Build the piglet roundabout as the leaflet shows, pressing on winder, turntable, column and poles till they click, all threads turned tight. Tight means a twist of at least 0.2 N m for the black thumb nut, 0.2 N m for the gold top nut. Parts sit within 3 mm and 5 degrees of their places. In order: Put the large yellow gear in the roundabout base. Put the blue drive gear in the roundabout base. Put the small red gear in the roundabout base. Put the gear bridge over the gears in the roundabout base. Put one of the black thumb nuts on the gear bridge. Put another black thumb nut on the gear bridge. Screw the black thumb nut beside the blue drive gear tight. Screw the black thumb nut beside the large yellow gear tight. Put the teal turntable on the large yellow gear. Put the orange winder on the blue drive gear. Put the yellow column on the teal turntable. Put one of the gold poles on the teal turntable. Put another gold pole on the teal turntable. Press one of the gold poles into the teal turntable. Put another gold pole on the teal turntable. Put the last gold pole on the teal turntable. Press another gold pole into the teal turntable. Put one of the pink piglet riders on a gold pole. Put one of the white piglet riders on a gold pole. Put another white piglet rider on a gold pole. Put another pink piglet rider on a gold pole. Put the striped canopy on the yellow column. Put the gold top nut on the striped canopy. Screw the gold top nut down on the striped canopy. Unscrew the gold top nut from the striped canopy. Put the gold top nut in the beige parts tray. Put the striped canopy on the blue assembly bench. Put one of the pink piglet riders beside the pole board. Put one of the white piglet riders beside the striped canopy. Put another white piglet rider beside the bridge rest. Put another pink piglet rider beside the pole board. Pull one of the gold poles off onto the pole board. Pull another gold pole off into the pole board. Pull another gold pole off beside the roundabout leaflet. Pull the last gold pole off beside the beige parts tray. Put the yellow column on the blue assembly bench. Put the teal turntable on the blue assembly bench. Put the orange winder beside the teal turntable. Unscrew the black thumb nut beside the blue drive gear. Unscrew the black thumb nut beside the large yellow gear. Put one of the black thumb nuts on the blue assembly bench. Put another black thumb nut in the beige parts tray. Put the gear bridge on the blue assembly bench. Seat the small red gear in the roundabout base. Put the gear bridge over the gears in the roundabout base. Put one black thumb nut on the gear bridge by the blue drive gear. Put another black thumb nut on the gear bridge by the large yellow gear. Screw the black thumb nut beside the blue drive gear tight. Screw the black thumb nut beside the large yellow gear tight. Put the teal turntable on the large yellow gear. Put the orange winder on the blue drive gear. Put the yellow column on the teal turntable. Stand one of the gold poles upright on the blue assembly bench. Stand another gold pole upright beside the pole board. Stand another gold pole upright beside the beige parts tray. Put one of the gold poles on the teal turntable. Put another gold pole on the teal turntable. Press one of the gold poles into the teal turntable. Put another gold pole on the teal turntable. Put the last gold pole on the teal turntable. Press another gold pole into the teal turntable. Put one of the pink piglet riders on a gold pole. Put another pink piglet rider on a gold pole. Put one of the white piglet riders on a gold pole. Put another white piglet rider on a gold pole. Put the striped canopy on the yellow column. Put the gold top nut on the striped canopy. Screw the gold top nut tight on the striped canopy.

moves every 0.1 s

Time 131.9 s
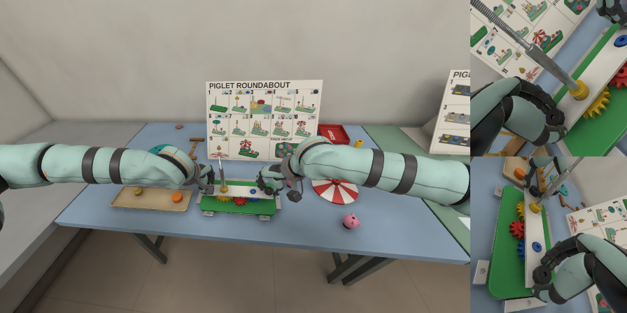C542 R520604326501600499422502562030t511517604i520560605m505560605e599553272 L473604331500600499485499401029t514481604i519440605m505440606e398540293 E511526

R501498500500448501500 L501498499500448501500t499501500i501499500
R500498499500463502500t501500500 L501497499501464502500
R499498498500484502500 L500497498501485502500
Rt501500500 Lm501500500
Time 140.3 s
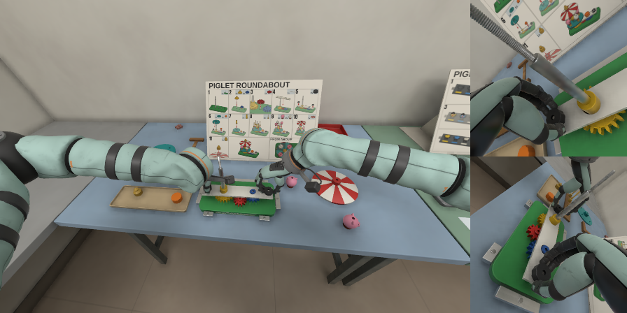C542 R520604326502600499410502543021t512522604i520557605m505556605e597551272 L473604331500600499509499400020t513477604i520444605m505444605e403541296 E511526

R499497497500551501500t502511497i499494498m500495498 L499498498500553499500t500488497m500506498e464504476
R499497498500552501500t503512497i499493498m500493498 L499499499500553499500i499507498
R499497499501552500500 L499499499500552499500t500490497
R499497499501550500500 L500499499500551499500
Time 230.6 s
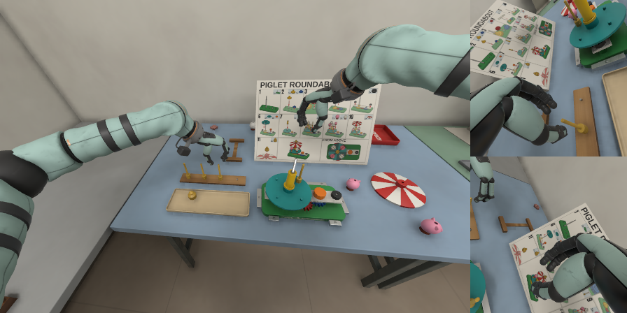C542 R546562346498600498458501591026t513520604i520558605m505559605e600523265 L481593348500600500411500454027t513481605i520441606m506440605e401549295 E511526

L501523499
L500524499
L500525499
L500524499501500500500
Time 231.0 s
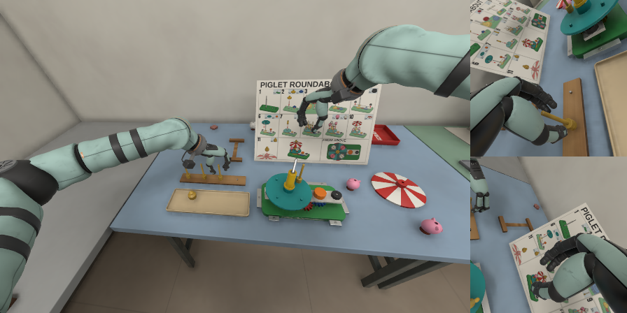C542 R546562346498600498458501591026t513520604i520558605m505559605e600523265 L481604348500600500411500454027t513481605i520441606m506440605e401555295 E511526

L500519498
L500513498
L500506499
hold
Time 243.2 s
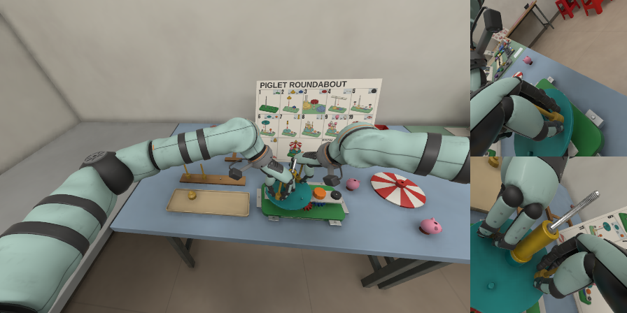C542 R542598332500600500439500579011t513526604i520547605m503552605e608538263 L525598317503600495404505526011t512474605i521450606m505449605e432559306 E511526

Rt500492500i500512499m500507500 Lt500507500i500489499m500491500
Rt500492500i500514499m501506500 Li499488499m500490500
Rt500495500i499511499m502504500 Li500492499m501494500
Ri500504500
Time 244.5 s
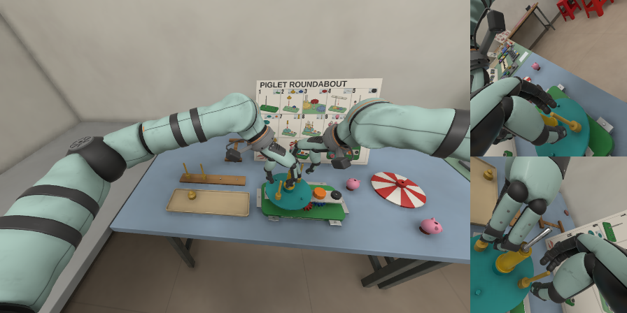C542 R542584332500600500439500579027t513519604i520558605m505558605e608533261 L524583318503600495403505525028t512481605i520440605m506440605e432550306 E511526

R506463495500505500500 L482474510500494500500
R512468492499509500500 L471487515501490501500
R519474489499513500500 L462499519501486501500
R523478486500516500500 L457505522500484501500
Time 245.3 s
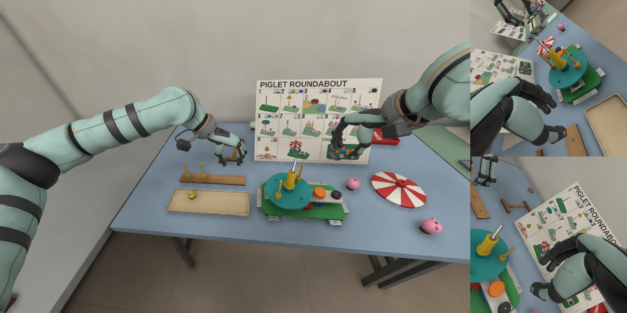C542 R560562322500600500477499597027t513519604i520558605m505558605e616519244 L491583337502600498401502483028t512481605i520440605m506440605e406547298 E511526

R524479486499517500500 L456507522501485502500e477496486
R523480486499516499500 L456507522501485502500
R522482487499514499500 L456507522501484502500
R516487490500510500500 L462510519501486502500
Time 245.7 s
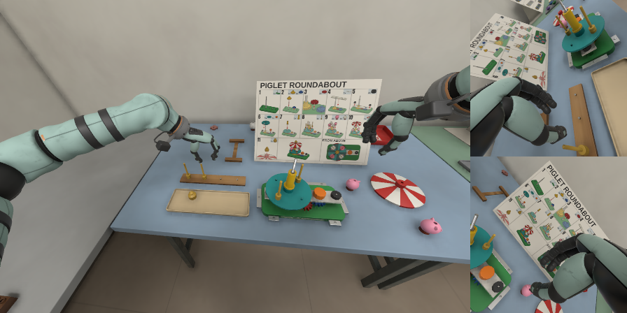C542 R570555316500600500499500600027t513519604i520558605m505558605e618515236 L471588347500600500408500461028t512481605i520440605m506440605e396546292 E511526

R507493495500505500500 L474512513501490501500
L486511507501494501500
L494505503
L499499500500500500500
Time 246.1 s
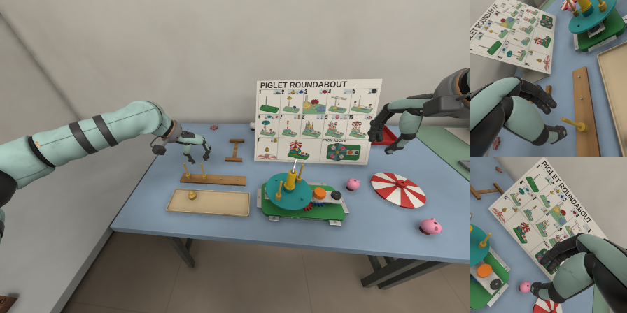C542 R571554316500600500502500600027t513519604i520558605m505558605e619515235 L466592350499600500411500454028t512481605i520440605m506440605e393547289 E511526

R500498499
hold
L501504498
L502513498
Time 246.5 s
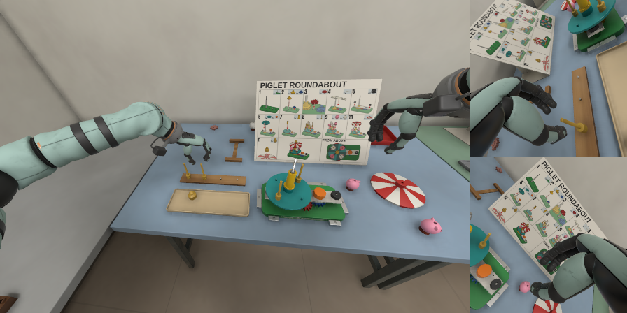C542 R571554316500600500502500600027t513519604i520558605m505558605e619515235 L466593350500600500411500454028t512481605i520440605m506440605e393547289 E511526

L502521499
L501525499
L501525499
L500524499
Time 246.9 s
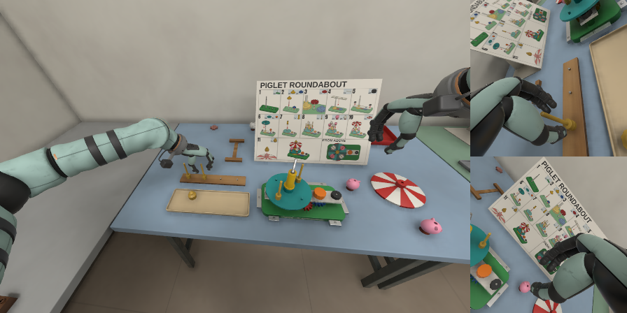C542 R571554316500600500502500600027t513519604i520558605m505558605e619515235 L467605350500600500411500454028t512481605i520440605m506440605e393552290 E511526

L500522498
L500516498
L500509499
L500503499
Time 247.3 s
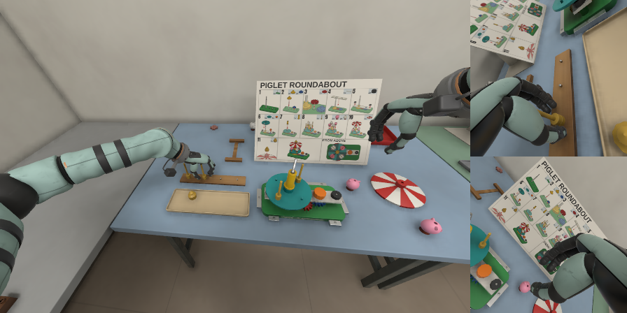C542 R571554316500600500502500600027t513519604i520558605m505558605e619515235 L467611350500600500411500454028t512481605i520440605m506440605e394556290 E511526

hold
hold
Lt501497500i500502500m500503500
Lt501495500i500504500m500505500
Lt500495500i500504500
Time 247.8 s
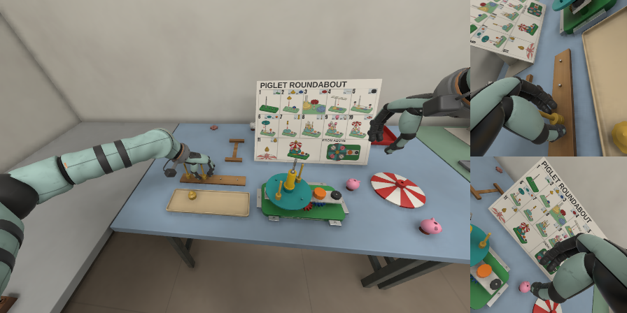C542 R571554316500600500502500600027t513519604i520558605m505558605e619515235 L467611350500600500411500454022t513478605i520443605m506443605e394557290 E511526

Lt500495500i500504500m500505500
Lt500496500i500504500m500505500
Lt500496500i500504500m500505500
Lt500496500i500505500m500505500
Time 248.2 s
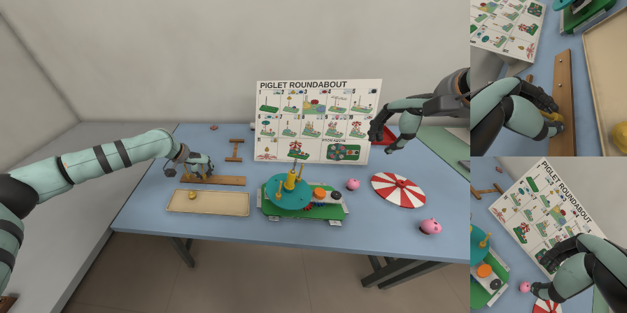C542 R571554316500600500502500600027t513519604i520558605m505558605e619515235 L467611350500600500411500454013t513474605i520448605m506449605e394557290 E511526

Lt500500499i500505500m500505500
Lt500501500i500505500m499500500
Li500505500
Li500505500
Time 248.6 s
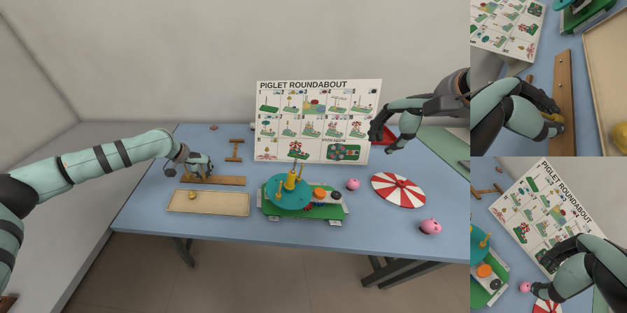C542 R571554316500600500502500600027t513519604i520558605m505558605e619515235 L467611350500600500411500454012t513475605i520453606m505449606e394557290 E511526

Lt500497499i500501499m500502499
Lt501493498i499502499m500504499
hold
L500496499m500503499
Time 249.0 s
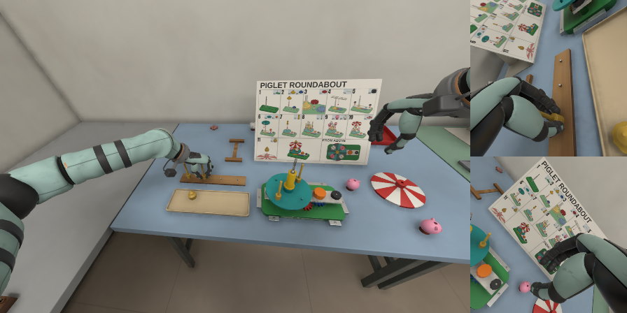C542 R571554316500600500502500600027t513519604i520558605m505558605e619515235 L467611350500600500411500454009t513474604i520453606m505451605e394557290 E511526

L501484498t501493499i499503499
L503473495t500493498i499504498m500504498
L514472481500501500500e499484500
L526477466500503500500e499485500
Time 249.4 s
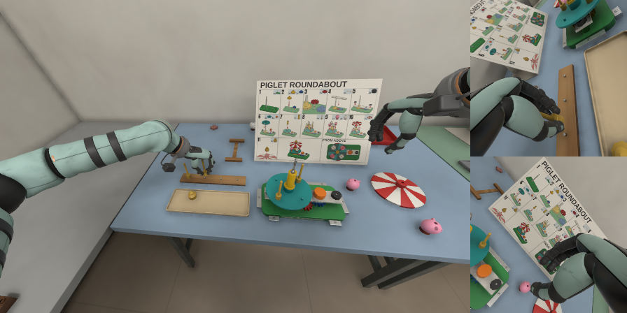C542 R571554316500600500502500600027t513519604i520558605m505558605e619515235 L471601344500600500411500455009t513473604i520453605m505451605e393551289 E511526

L531480460500504500500t501492498e502488502
L532481458500504500500t501491498
L532481458499504500500t501490497i499505499m500505498
L532482458499504499500t501490497
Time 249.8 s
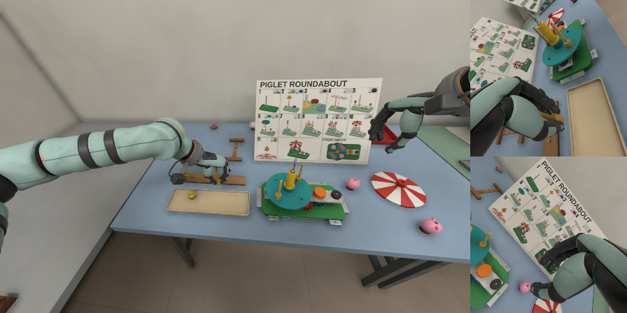C542 R571554316500600500502500600027t513519604i520558605m505558605e619515235 L485593326500600501408500460008t513473604i520453605m505451605e394546291 E511526

L532482458500504499500i499505498
L533481459500504500500
L536483461499505500500
L539485466499505500500
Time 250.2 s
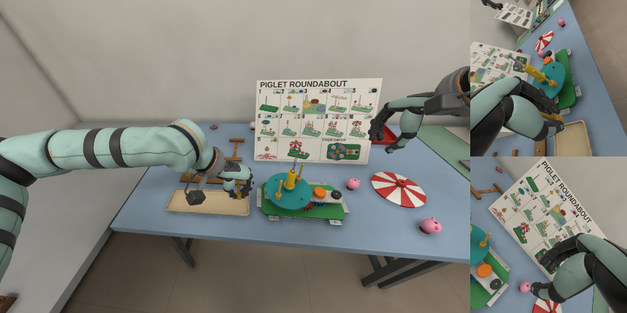C542 R571554316500600500502500600027t513519604i520558605m505558605e619515235 L500586309500600500406500467008t513473604i520453605m505451605e403542296 E511526

L545490477500505500500
L550496489500505500500
L552502502500505499500
L550506514500504499500
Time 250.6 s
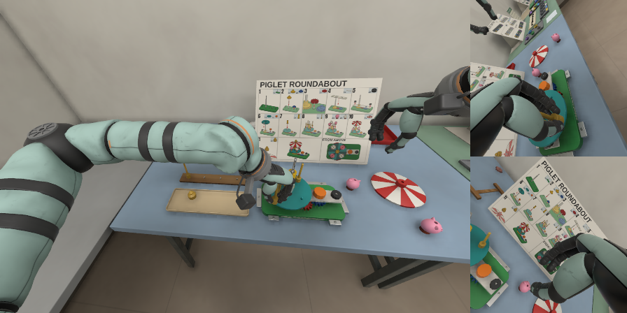C542 R571554316500600500502500600027t513519604i520558605m505558605e618515235 L522586306499600500404499474008t513473604i520453605m505451605e423542304 E511526

L548509520500504499500
L544511521501504499500
L534513517
L522514511501501499500
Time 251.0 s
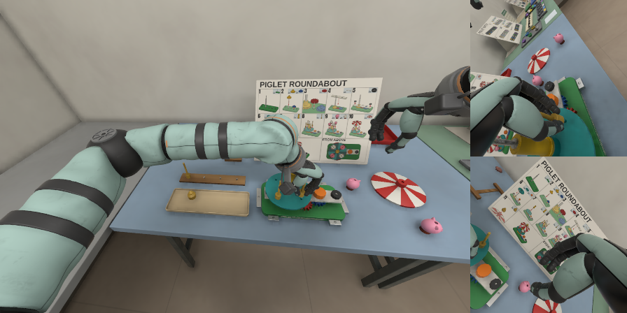C542 R571554316500600500502500600027t513519604i520558605m505558605e618515235 L540592314499600500402499478008t513473604i520453605m505451605e442547307 E511526

L509509506
hold
L498499500t500492498i500504499
Lt500493498i500503499m499504498
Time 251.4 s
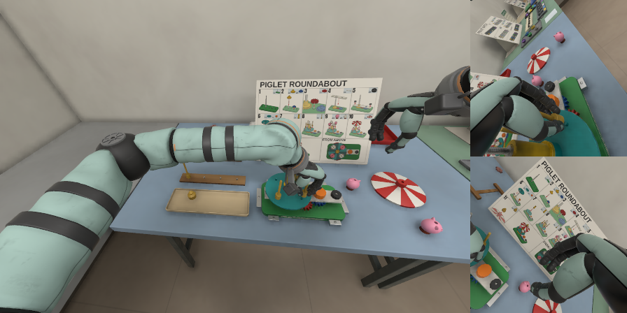C542 R571554316500600500502500600027t513519604i520558605m505558605e618515235 L541593315499600500402499478008t513473604i520453605m505451605e445550307 E511526

L499500500
L499503499503500499500
L498506499505500498500m500504498
L498505499
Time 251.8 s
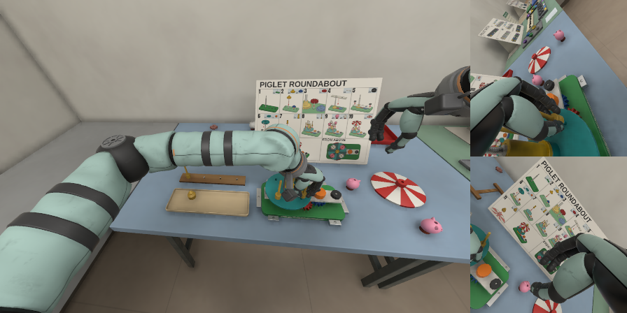C542 R571554316500600500502500600027t513519604i520558605m505558605e618515235 L541596315501600505402502478008t513473604i520453605m505451605e444551307 E511526

L498504499
L499504499
L499504499
hold
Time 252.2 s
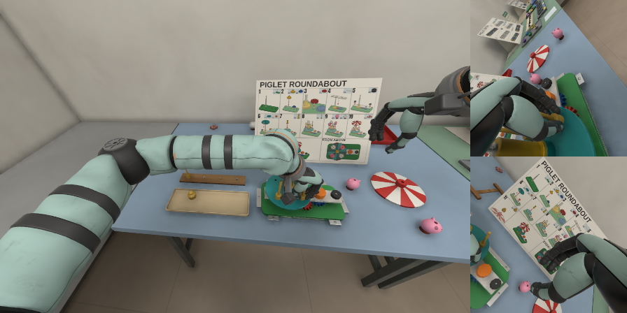C542 R571554316500600500502500600027t513519604i520558605m505558605e618515235 L541598315501600505402502478008t513473604i520453605m505451605e444553307 E511526

hold
hold
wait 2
L498499499
hold
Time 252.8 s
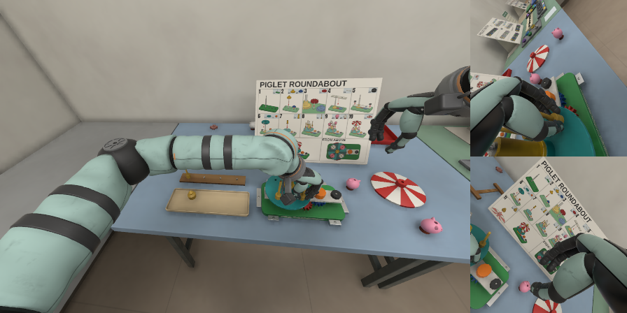C542 R571554316500600500502500600027t513519604i520558605m505558605e618515235 L541598315501600505402502478008t513473604i520453605m505451605e444553307 E511526

hold
Lt500495499i499502500m500503499
L499498499t500498500i500501500m500501500
Lt500501500i500499500m500499500
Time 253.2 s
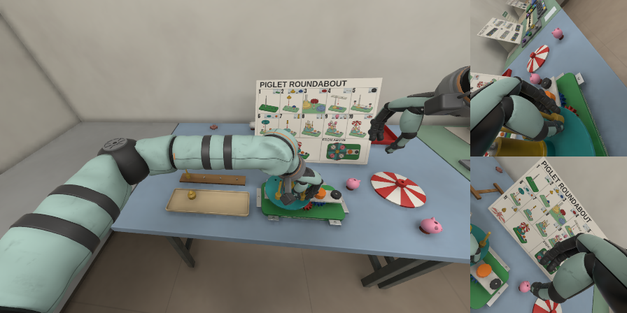C542 R571554316500600500502500600027t513519604i520558605m505558605e618515235 L541598315501600505402502478009t513474605i520453605m505450605e444553307 E511526

Lt500501500m500499500
Lt500502500i500498500m500498500
Lt500503500i500497500m500498500
Lt500506500i500492500m500494500
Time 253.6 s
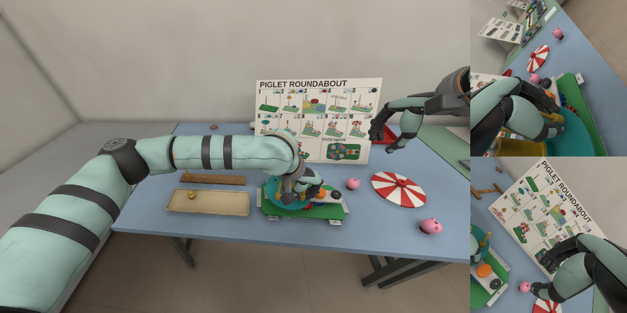C542 R571554316500600500502500600027t513519604i520558605m505558605e618515235 L541598315501600505402502478014t513476605i520450605m505448605e444553307 E511526

Lt500506500i500490500m500492500
Lt500504500
hold
hold
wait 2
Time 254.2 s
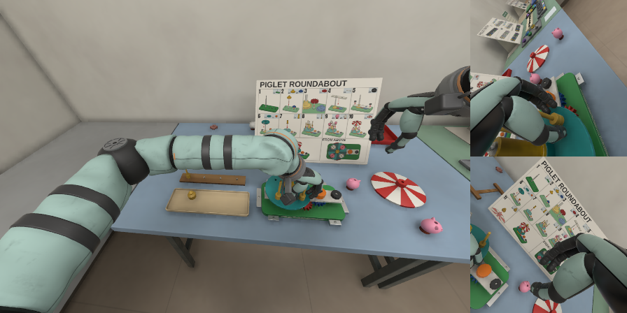C542 R571554316500600500502500600027t513519604i520558605m505558605e618515235 L541598315501600505402502478027t512481605i520441605m505441605e444553307 E511526

hold
L499496499
L499483498
L498469498
L498461497
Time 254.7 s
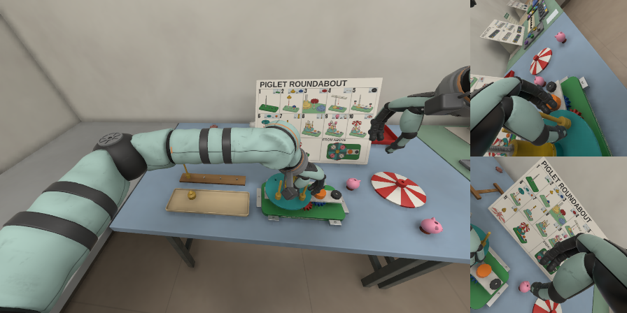C542 R571554316500600500502500600027t513519604i520558605m505558605e618515235 L541591315501600505402502478028t512481605i520441605m505440605e444548307 E511526

L497459497
L486464498500497500500
L472471499499494500500
L459480500499492500500
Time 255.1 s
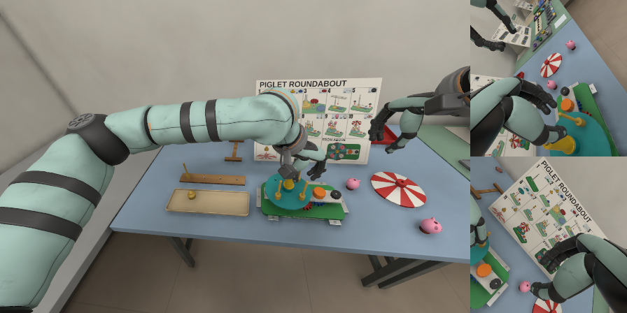C542 R571554316500600500502500600027t513519604i520558605m505558605e618515235 L535576314501600505403502474028t512481605i520441605m505440605e438538306 E511526

L450487501499490500500
L447490501499489500500
L447491503499489501500
L448494507499488501500
